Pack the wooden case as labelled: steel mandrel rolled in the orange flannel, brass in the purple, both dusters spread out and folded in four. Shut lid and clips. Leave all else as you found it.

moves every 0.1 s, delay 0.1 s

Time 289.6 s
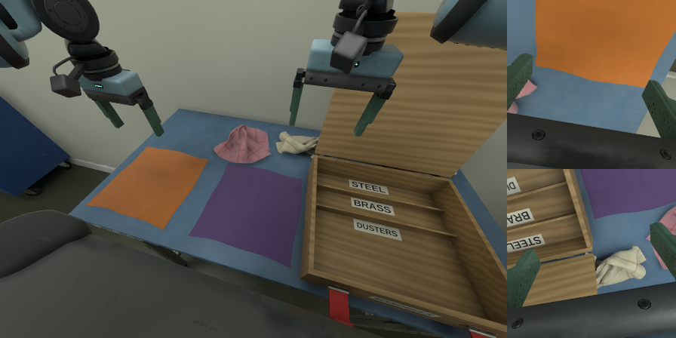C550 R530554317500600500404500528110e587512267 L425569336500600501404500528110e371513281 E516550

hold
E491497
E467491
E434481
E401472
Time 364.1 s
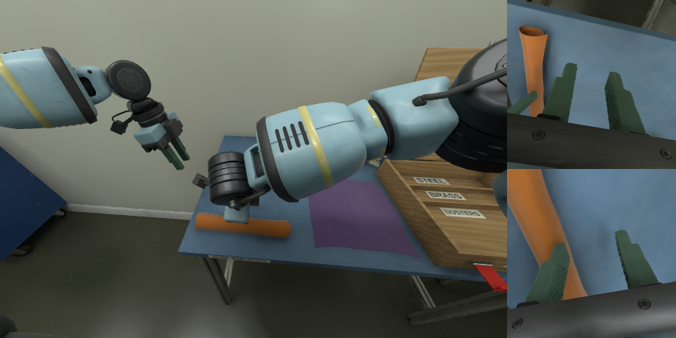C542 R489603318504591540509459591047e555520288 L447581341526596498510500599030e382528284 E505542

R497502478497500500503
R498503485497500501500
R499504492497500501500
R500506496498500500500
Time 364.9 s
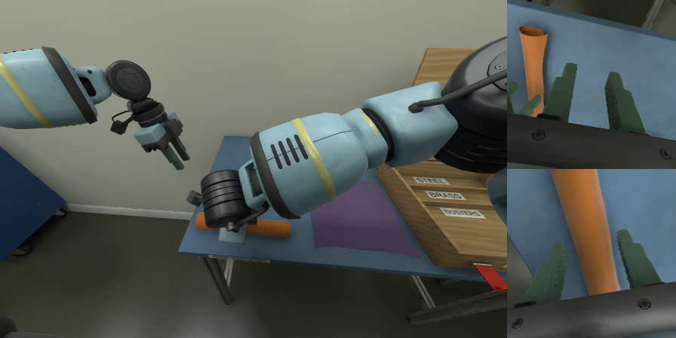C542 R488608309504593536509464593050e554522289 L447581341526596498510500599030e382528284 E505542

R501512506
R501510507
R501508506
R500504503
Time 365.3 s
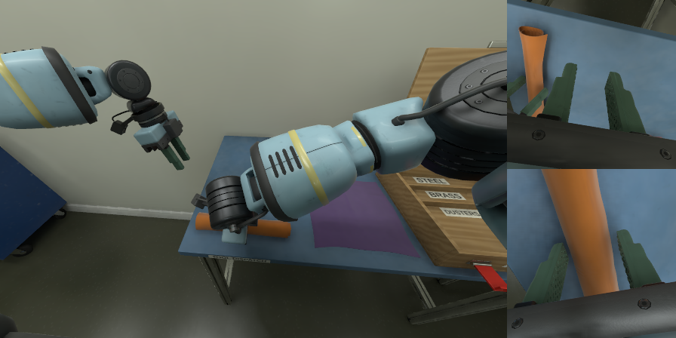C542 R489613311504593536509464593050e554525289 L447581341526596498510500599030e382528284 E505542

hold
hold
R500501500500500500492
R500502499500500500485
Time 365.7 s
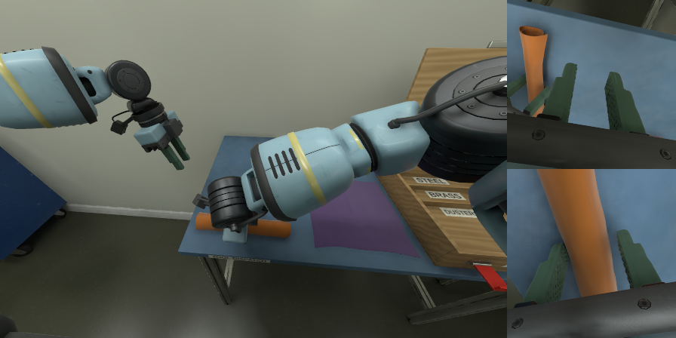C542 R489614312504594535509465593045e553526290 L447581341526596498510500599030e382528284 E505542

R499502498
hold
R500500499
R500500499501500500490
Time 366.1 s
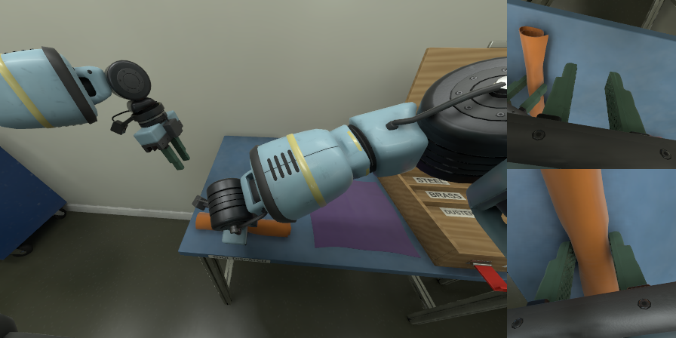C542 R488614311504593535509465593035e553526290 L447581341526596498510500599030e382528284 E505542

R500500500501500500490
R500500500500500500490
R500500500500500500490
R500500500500500500490
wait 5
R500498502499500500500
R501496503498500500500
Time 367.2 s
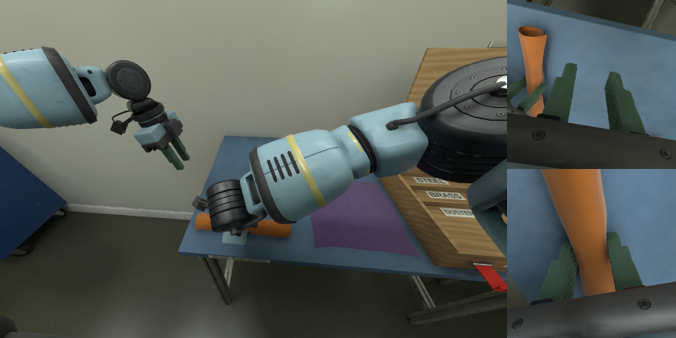C542 R488614311504593536509464593031e553526290 L447581341526596498510500599030e382528284 E505542

R502492505496500501500
R502489506495500501500
R502487507495500501500
R502488507495500500500
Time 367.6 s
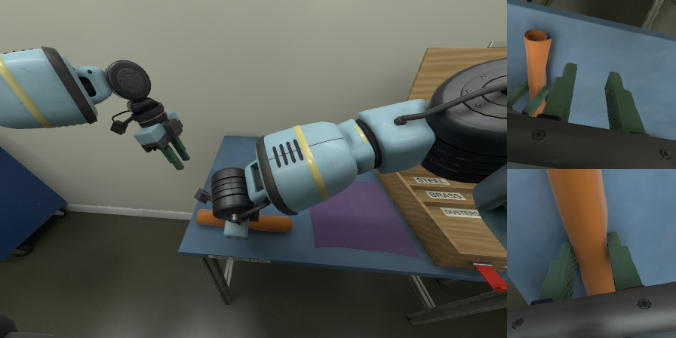C542 R489611313503596530509470595031e556526290 L447581341526596498510500599030e382528284 E505542

R502486507495501500500
R502487506495500501500e503496499
R501489504496500501500
R501493503
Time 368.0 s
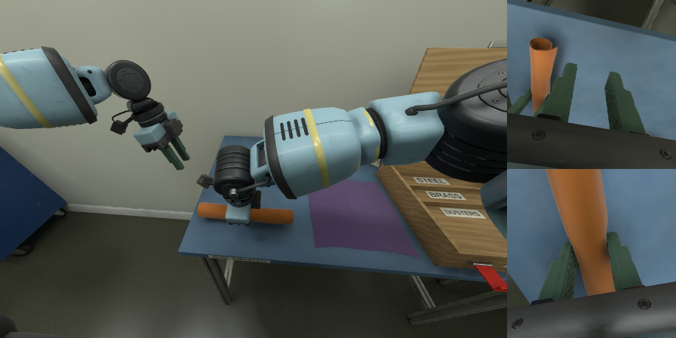C542 R490607317502598522509478597030e558525290 L447581341526596498510500599030e382528284 E505542

R501496502499500500500
hold
R500498499
hold
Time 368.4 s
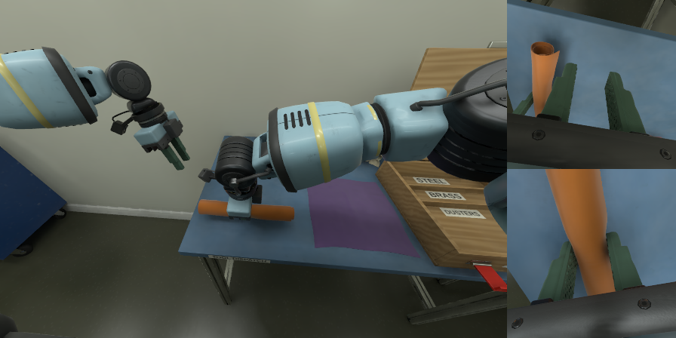C542 R490606317502598520510480597030e559525290 L447581341526596498510500599030e382528284 E505542

hold
hold
R505493501500501500500
R511488501500503500500
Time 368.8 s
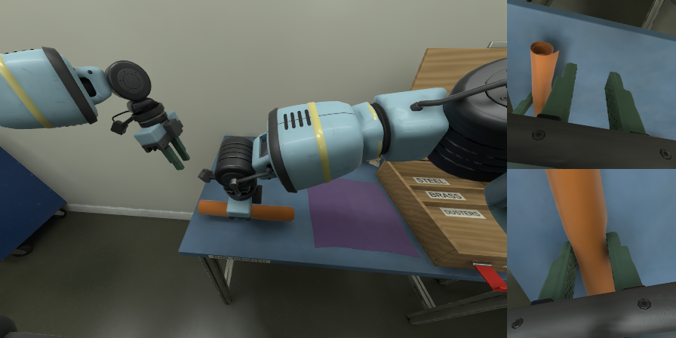C542 R490606317502598520510480597030e559525290 L447581341526596498510500599030e382528284 E505542

R518482501500505500500
R523478501500506500500
R528475502499507500500
R532476501499508500500
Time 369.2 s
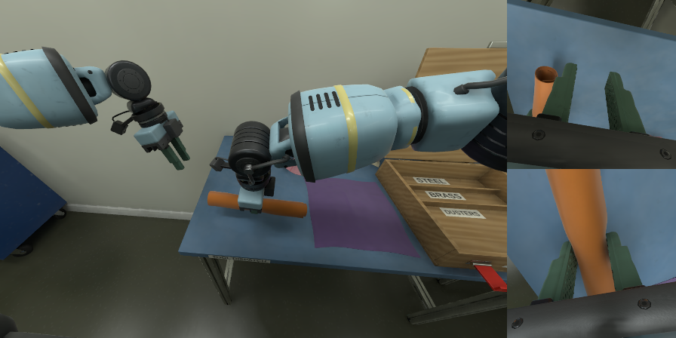C542 R499598318503598520517480596030e566521288 L447581341526596498510500599030e382528284 E505542

R534480500499508500500
R535484500499508500500
R535487499500508500500e527491488
R536489499500508500500e528491486
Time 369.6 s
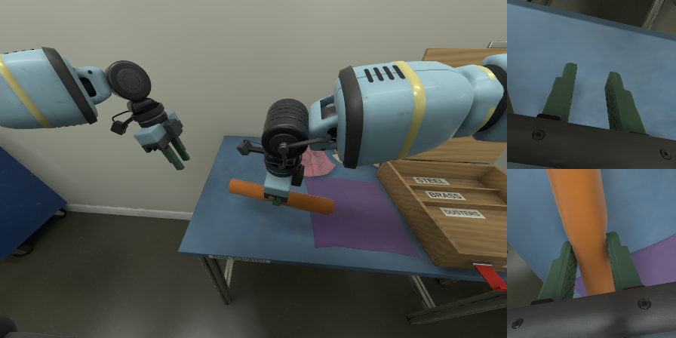C542 R514590318505598518528481594030e578517284 L447581341526596498510500599030e382528284 E505542

R537490499500507500500e529495486
R539491498499507500500e530497485
R539492498499507500500e529497484
R539493498500508500500e528498483
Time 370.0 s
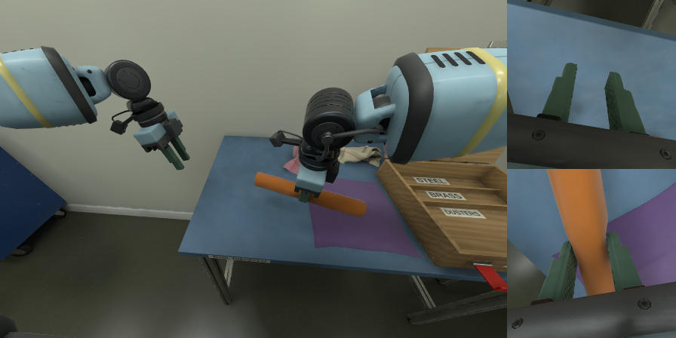C542 R530587317507598517539482590030e591514277 L447581341526596498510500599030e382528284 E505542

R540494497500508499500e528500482
R541494497500507499500e528502481
R538495497500507500500e525502481
R534496497499506500500
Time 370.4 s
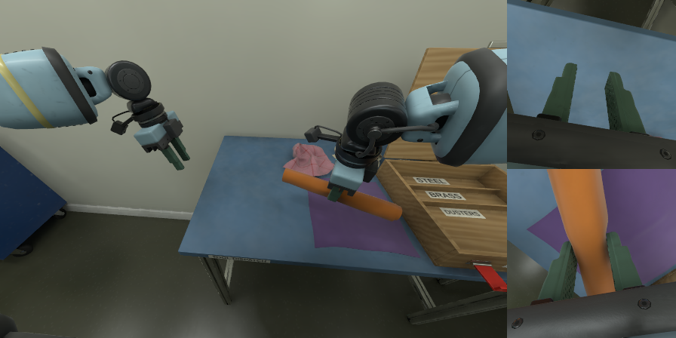C542 R549585316509598516550482585030e607515267 L447581341526596498510500599030e382528284 E505542

R526497497499505500500e519508487
R519497498500504500500e516513492
R510499498
hold
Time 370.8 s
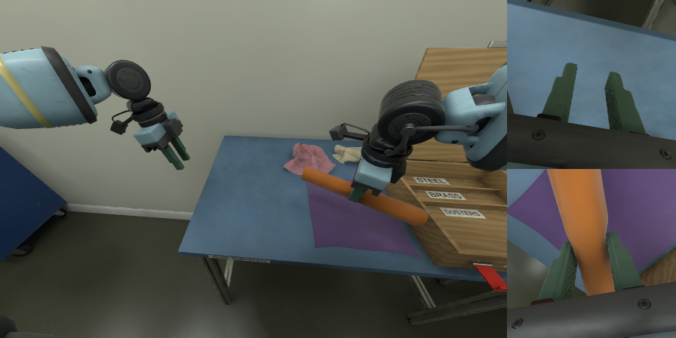C542 R558585315510598515554483582030e614519263 L447581341526596498510500599030e382528284 E505542

R499498500
hold
hold
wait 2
B500499501
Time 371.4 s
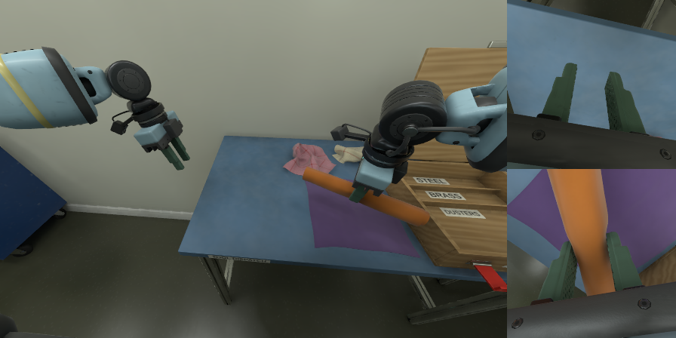C542 R558585316510598515554483582030e614519263 L447581341526596498510500599030e382528284 E505542

B500497501
B500495502
B500494503
B499493504
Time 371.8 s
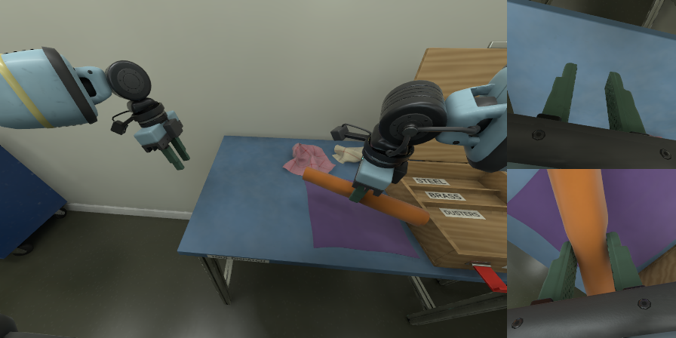C542 R558585316510598515554483582030e614519263 L447581341526596498510500599030e382528284 E505542

B499492504
B499491504
B500490504
B500490504
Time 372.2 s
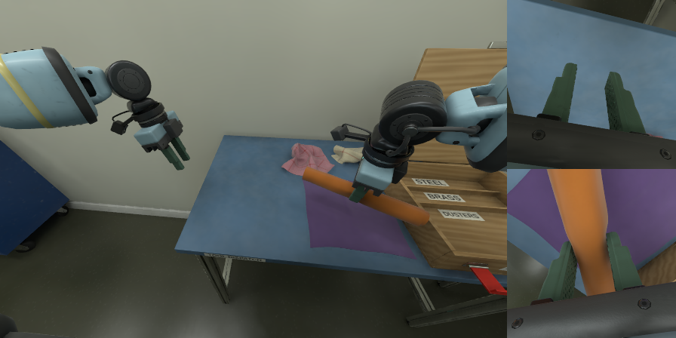C542 R558585316510598515554482582030e613519263 L447581341526596498510500599030e382528285 E505542

B500490505
B499490505
B499490505
B499490504
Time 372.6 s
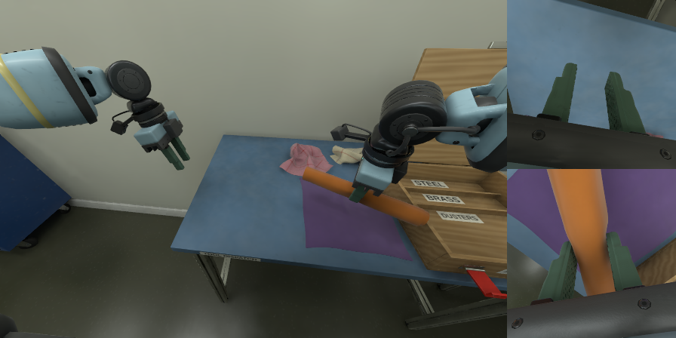C542 R558585316510598515554482582030e614519263 L447581341526596498510500599030e382528284 E505542

B500491504
B500492504
B500494504
B500495503
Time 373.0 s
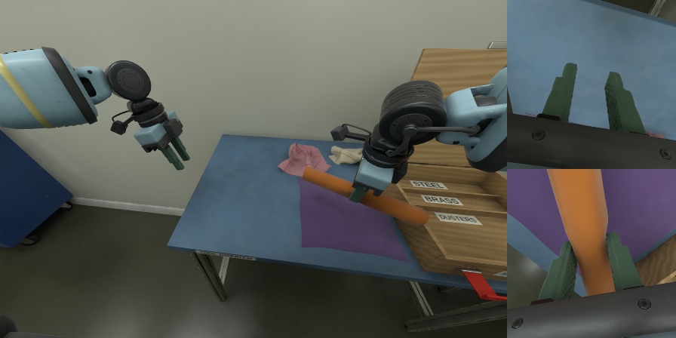C542 R558585315510598515554483582030e613519263 L447581341526597498510500599030e382528284 E505542

B500496502
B499497501
hold
B500499500
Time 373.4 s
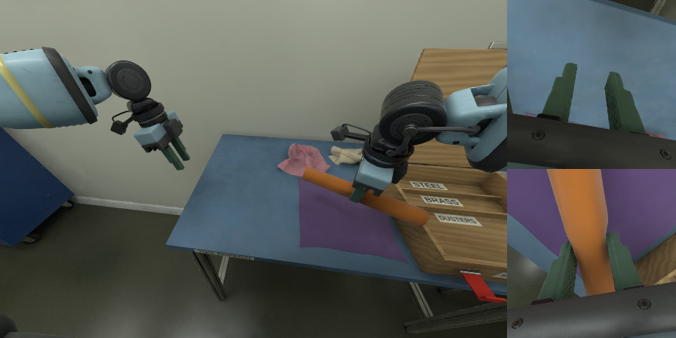C542 R558585315510598514554483582030e613519263 L447581341526597498510500599030e382528284 E505542

B500498501
B500497502
B500495502
B500494503
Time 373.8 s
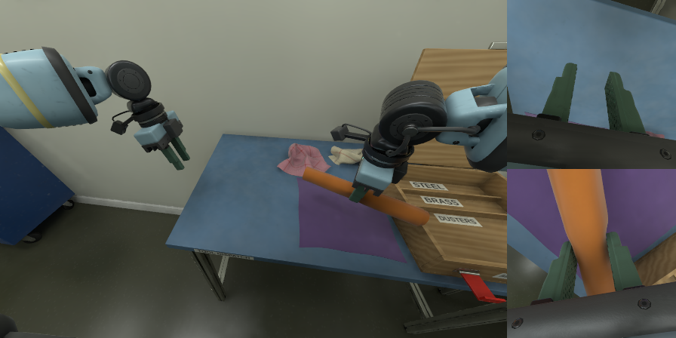C542 R558585315510598515554483582030e614519263 L447581341526596498510500599030e382528284 E505542

B500492503
B499491504
B499491504
B500491505
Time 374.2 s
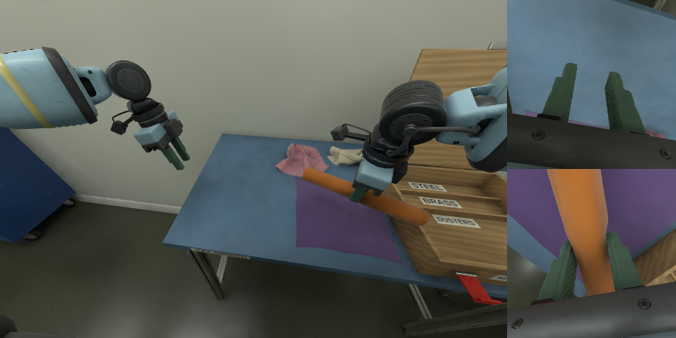C542 R558585315510598514554483582030e613519263 L447581341526596498510500599030e382528285 E505542

B500490505
B499489505
B499490505
B500490505
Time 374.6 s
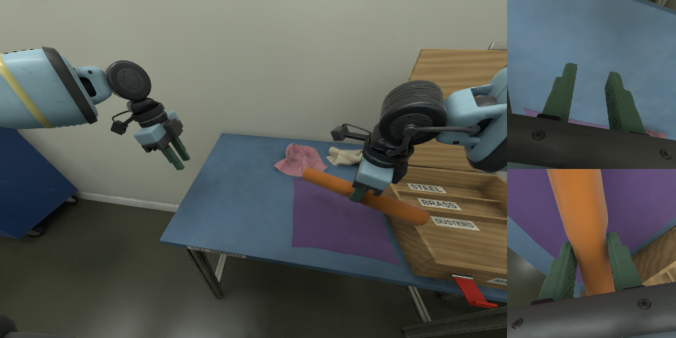C542 R558585315510598514554483582030e613519263 L447581341526596498510500599030e382528285 E505542

B500491504
B499492504
B499493503
B500493503
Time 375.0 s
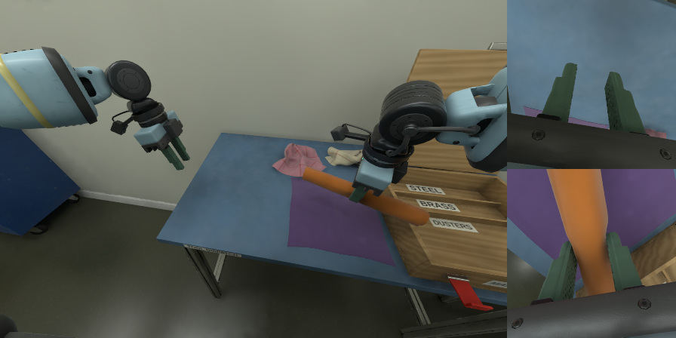C542 R558585315510598514554483582030e613519263 L447581341526597498510500599030e382528284 E505542

B500494502
B500496502
hold
hold
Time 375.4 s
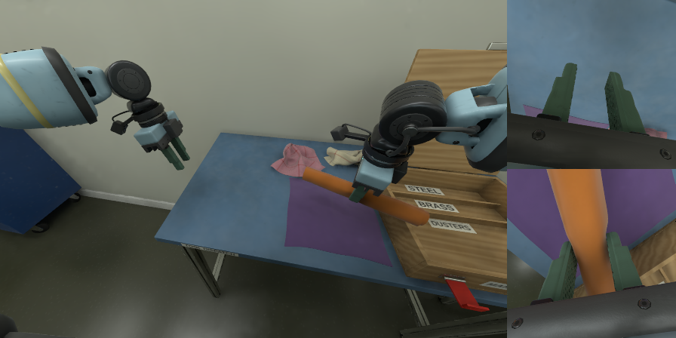C542 R558585316510598515554483582030e613519263 L447581341526597498510500599030e382528284 E505542

B500499501
B500497501
B500496502
B499495502
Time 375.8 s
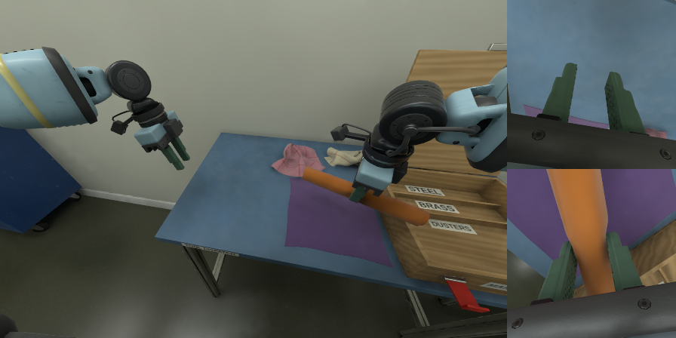C542 R558585315510598515554483582030e614519263 L447581341526596498510500599030e382528284 E505542

B499493503
B500492504
B500491504
B499491504
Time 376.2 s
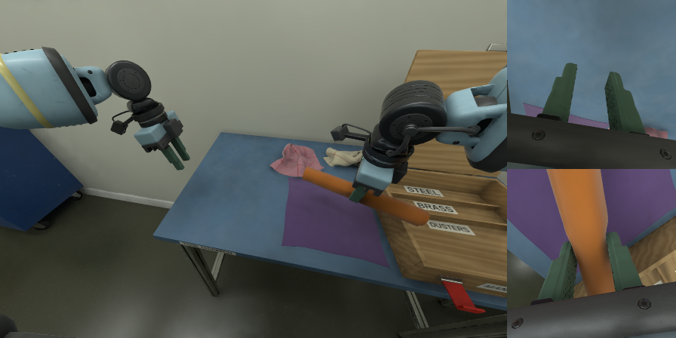C542 R558585316510598515554482582030e613519263 L447581341526596498510500599030e382528285 E505542

B499490505
B500490505
B500490505
B499490505
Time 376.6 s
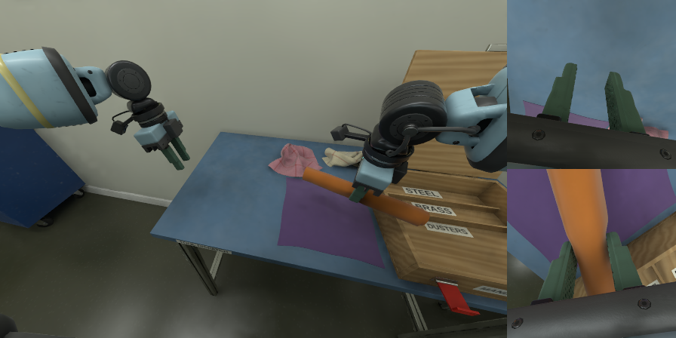C542 R558585316510598515554482582030e614519263 L447581341526596498510500599030e382528284 E505542

B499490505
B500491504
B500492504
B500493503
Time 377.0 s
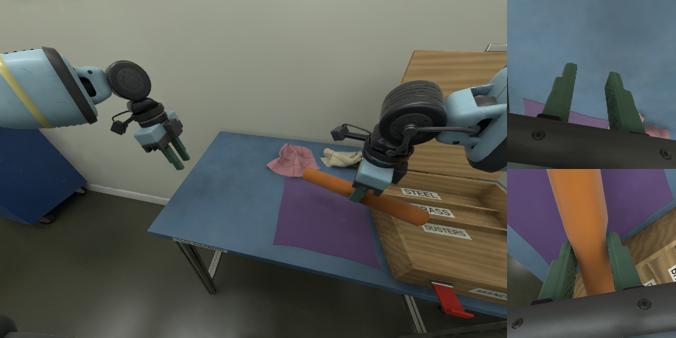C542 R558585316510598515554482582030e613519263 L447581341526597498510500599030e382528285 E505542

B499494503
B499495502
B500496502
hold
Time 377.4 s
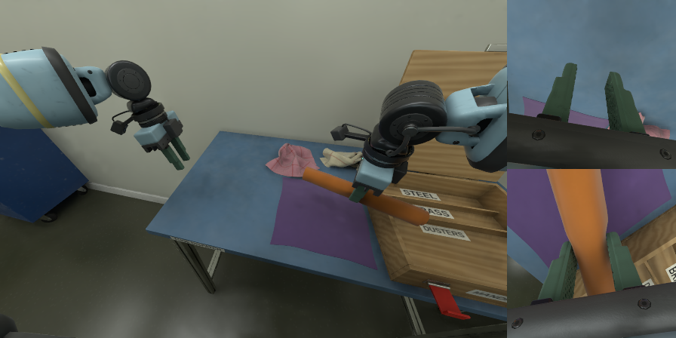C542 R558585316510598515554482582030e614519264 L447581341526597498510500599030e382528285 E505542

hold
B500499500
B500497501
B499495502
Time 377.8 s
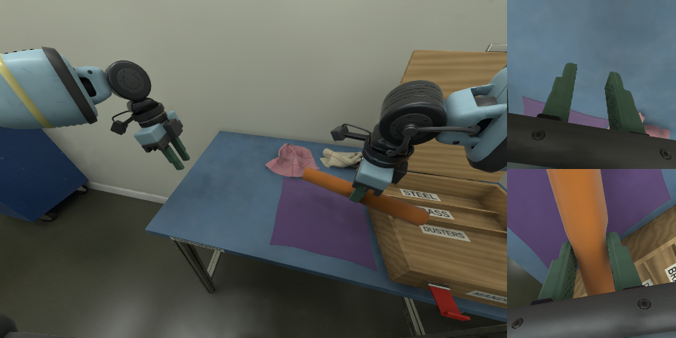C542 R558585315510598515554482582030e614519263 L447581341526596498510500599030e382528284 E505542

B499494503
B500493503
B500492504
B500491504
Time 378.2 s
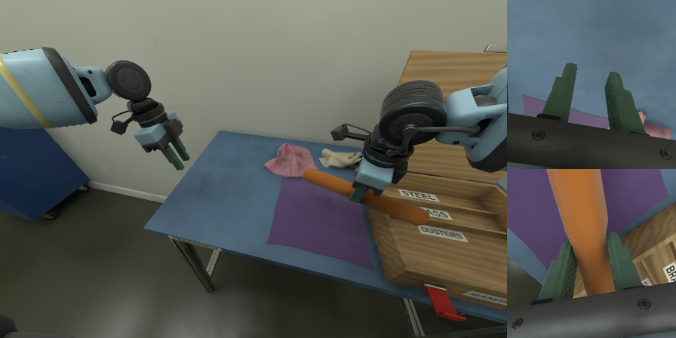C542 R558585315510598515554482582030e614519263 L447581341526596498510500599030e382528284 E505542

B499490505
B499490505
B499490505
B500490505
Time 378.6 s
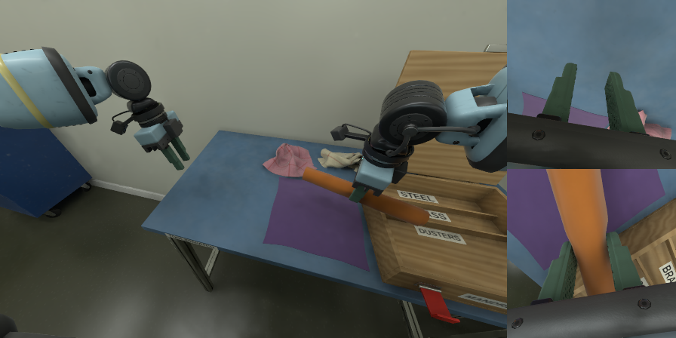C542 R558585316510598515554482582030e613519263 L447581341526596498510500599030e382528285 E505542

B500490505
B500491504
B499491504
B499492504
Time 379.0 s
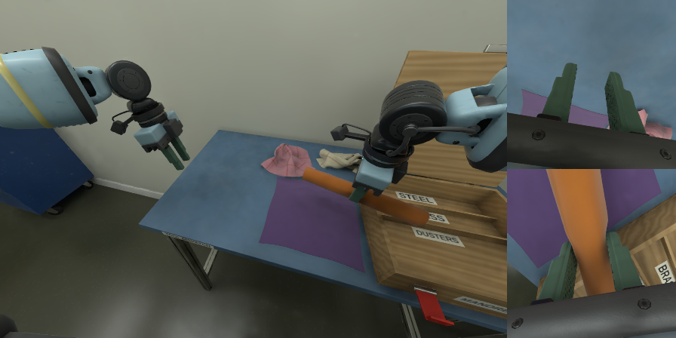C542 R558585315510598515554483582030e613519263 L447581341526597498510500599030e382528284 E505542

B500493503
B500495502
B500496502
hold
